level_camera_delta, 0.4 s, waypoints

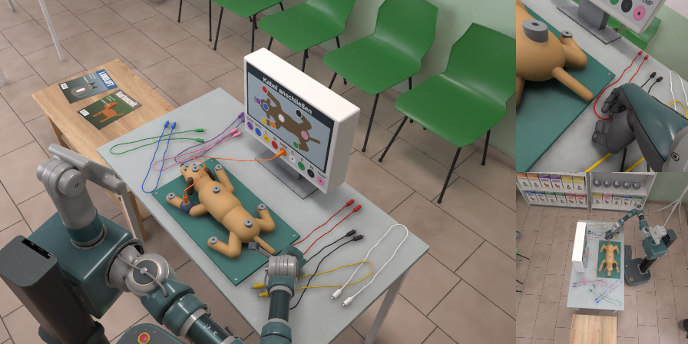R 75 1213 714, -21 97 12, 55 1 83, 7, tips 18 31 106, 18 62 108, 6 43 74, -10 40 66, -21 39 60. Base. Camera 1209, 0 74 67, 100 0 0

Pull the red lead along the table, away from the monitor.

R500502499500500500495t500504501i500496501m500500500r500501500l501500499 B500500500
